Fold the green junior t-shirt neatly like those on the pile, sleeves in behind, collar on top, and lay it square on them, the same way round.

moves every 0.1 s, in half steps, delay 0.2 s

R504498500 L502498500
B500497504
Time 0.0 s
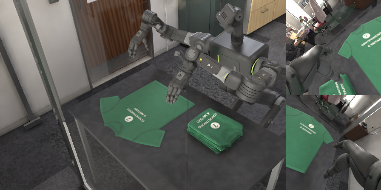C538 R476728651500600500421500439096t515488623i521606624m504606625r487607622l472604602e525731715 L522730541500600500579500561096t515512623i521394624m504394625r487393622l472396602e597697501

L504498500 B499487513
B499475525
R497500506 B499463536
B500455545
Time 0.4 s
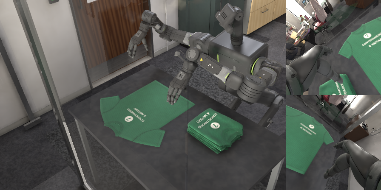C538 R473728648500600500423500436096t515488623i521606624m504606625r487607622l472604602e518731716 L522731540500600500577500564096t515512623i521394624m504394625r487393622l472396602e599697504

B500448551
B500445555
B500446555
B500450551
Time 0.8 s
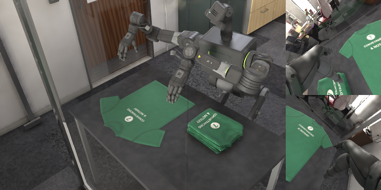C538 R455728644500600500433500425096t515488623i521606624m504606625r487607622l472604602e491731716 L520730544500600500566500575096t515512623i521394624m504394625r487393622l472396602e602697519

B500456545
B500465535
B499475525
B499488512
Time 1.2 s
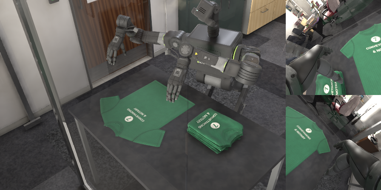C538 R440728636501600500444500417096t515488623i521606624m504606625r487607622l472604602e467731712 L519730546500600500556500583096t515512623i521394624m504394625r487393622l472396602e604697532

hold
hold
hold
hold
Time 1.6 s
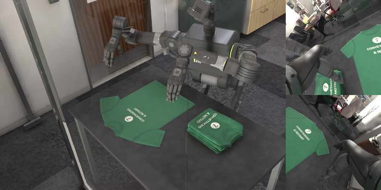C538 R439728634500600500446500416096t515488623i521606624m504606625r487607622l472604602e463730712 L520730546500600500554500584096t515512623i521394624m504394625r487393622l472396602e604697534

hold
hold
hold
hold
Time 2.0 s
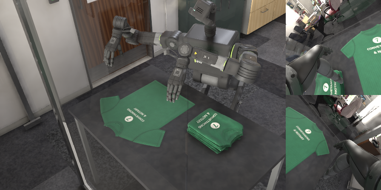C538 R439728634501600500446500416096t515488623i521606624m504606625r487607622l472604602e463731712 L519730546500600500554500584096t515512623i521394624m504394625r487393622l472396602e604697534

hold
R502498502e497510492
Re495516487
Re494518485
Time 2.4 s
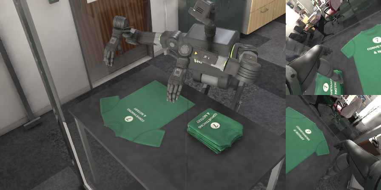C538 R439728634500600500446500416096t515488623i521606624m504606625r487607622l472604602e463732711 L519730546500600500554500584096t515512623i521394624m504394625r487393622l472396602e604697534

Re494518485
Re494520483
Re491524475
Re491526471
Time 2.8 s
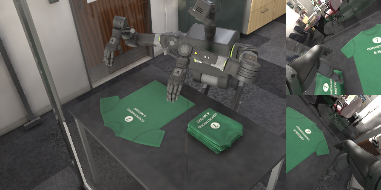C538 R439728635500600500446500416096t515488623i521606624m504606625r487607622l472604602e462734709 L519730546500600500554500584096t515512623i521394624m504394625r487393622l472396602e604697534

Re490528467
R504498498t500503501i500497501m500497500r500497500l500498501e491524469 L502498502500502500500t500497501i500503501m500503500r500503500l500502501
R506504483500494502500t500508501i500492501m500491500r500491500l500494503e495506487 L505506510500508500500t500492501i500508501m500509500r500509500l500506503
R507510471500490502500t500512501i500489501m500488500r500488500l500492504e501488508 L508510517500516500500t500488501i500511501m500512500r500512500l500508504
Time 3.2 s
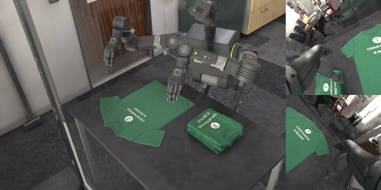C538 R439728634500600500446500416096t515489623i521605624m504606625r487606622l472604603e460740702 L519731546500600500554500584096t515511623i521395624m504394625r488394622l472396603e604697534

R508514463500486502500t500512500i500488500m500488500r500488500e502480514 L510514521500520500500t500488500i500512500m500512500r500512500
R510516459498484502500t500511500i500489500m500488500r500488500l501495502 L510516521500522502500t500489500i500511500m500512500r500512500l501505502
R509520455498484502500t500512500i500489500m500488500r500488500l501492503 L511520523500524500500t500488500i500511500m500512500r500512500l501507503
R511520451498484502500t500502500i500500499m500497500r500495500l500491503 L509518525500526500500t500498500i500501500m500503500r500506500l500509503
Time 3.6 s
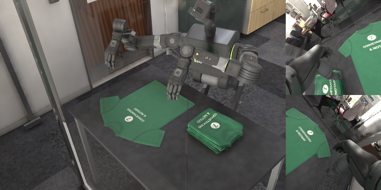C538 R440731627499600500454500411071t515503624i521589626m504590625r488590622l472595607e460737703 L520734550500600500564500577071t515496624i521411626m504410625r488410622l472405607e606700533

R510520449500482504500t500511500i500496500m500499500r500496500l500491502 L511520527500528500500t500489500i500504500m500501500r500504500l500510502
R512520446498482504500t500502500m500497500l500496500 L513522527500528500500t500498500m500503500r500502500l500503500
R512522444498480504500t500504500i500494500m500495500r500496500l500496500 L513522529500530500500t500497500m500505500r500504500l500503500
R512524442498480502500t500501500i500496500m500495500 L511524529500530502500t500499500i500504500m500505500l500503500
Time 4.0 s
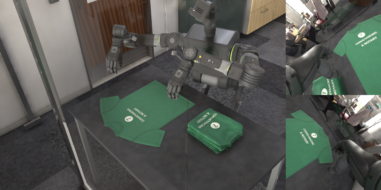C538 R441736617497600500465499406056t515513625i521583625m504584625r488583622l473585609e459731704 L522738555501600500578500563055t515487625i521417626m504416625r488417622l473415609e609704531

R511526438498478502500t500510499i500495500m500498500l500498500 L511526531502532500500t500490499i500505500m500501500
R513526436498478504500t501522496i500490499m500496499 L513526531502532500500t501478496i500511499m500504499
R513526434500478504500t500499500i500501500m500499500 L514526533500534500500t500498500i500502500m500502500e515518494
R513526434500478504500t500491501i500503500 L514526535500536502500t500509501i500497500m500501500
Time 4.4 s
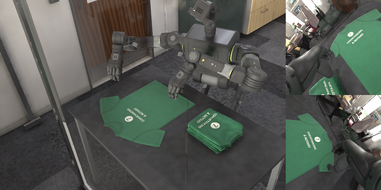C538 R443741607496600499477498403045t515519624i521578625m504580625r488580622l472582609e457735696 L523743560501600500588500547046t515481624i521422626m504420625r488420622l473418610e611708530

R513528434498476504500 L514528537500536500500m500499500
R513530434498476504500 L514528535502536500500m500499500
R513530432498476504500i500501500 L514528537500536500500
R512530430498476504500 L514528535500536502500
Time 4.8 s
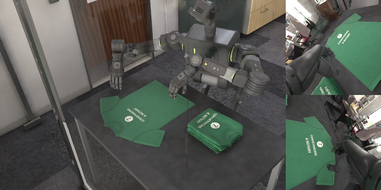C538 R445747593493600498493498400049t515515624i521579625m504579625r488580622l472582609e455743683 L526749567500600500597500524048t515485624i521421625m504421625r488420622l473418610e614712529

R515528432498476504500 L514528535500536500500
R515530432500476504500 L514528535502538500500
R513528432499476506500 L514528537502536500500
R513530432498476504500 L514530535500536500500
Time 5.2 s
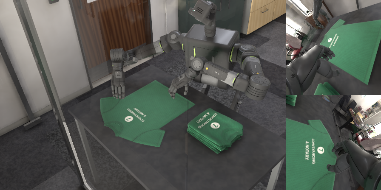C538 R447754579492600497510497401050t515515624i521579625m504579625r488580622l472582609e455748670 L528755574500600500600500499050t515486624i521421625m504421625r488420622l473418610e616717528

R513528434498476504500 L514528535500536500500
R513528436500476504500 L514528535500536500500e500518500
R513526436498478504500 L514526535500534500500
R513526438498478504500 L514524533500532502500
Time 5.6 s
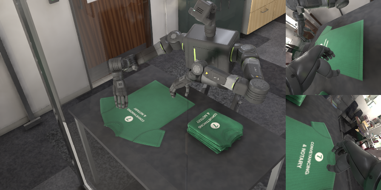C538 R449761564489599495529498404050t515515624i521579625m504579625r488580622l472582609e458751654 L530762582500600500596499471050t515486624i521421625m504421625r488420622l473418610e616723528

R512526442498480504500 L512526533502532500500
R512524442498480504500 L511524529502530500500
R510522445498480504500 L511524529500530500500
R510522447500480504500 L511522529500530502500
